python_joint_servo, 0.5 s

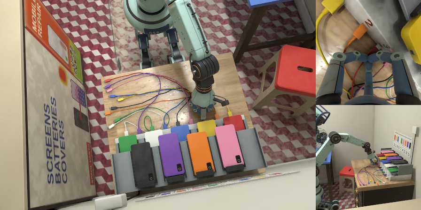R joints -14 19 84 -17 41 95, 631 110 14, 43 -4 -90, 28 -94 18, 1, tips 0 -9 132, 8 4 129, -6 5 133. Torso joints 60. Base. Camera 867 -41 1054, -28 -2 -96, 17 98 -7
arm.servo_j([-0.241, 0.330, 1.462, -0.296, 0.715, 1.656])
arm.gripper.move(0.001)
arm.move_thumb(0.000, -0.009, 0.132)
arm.move_index(0.008, 0.004, 0.129)
arm.move_middle(-0.006, 0.005, 0.133)
torso.move(0.060)
base.move(0.000, 0.000, 0.000)

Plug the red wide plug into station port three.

arm.servo_j([-0.247, 0.307, 1.539, -0.422, 0.561, 1.777])
arm.gripper.move(0.000)
arm.move_thumb(0.000, -0.006, 0.130)
arm.move_index(0.006, 0.003, 0.129)
arm.move_middle(0.000, 0.000, 0.128)
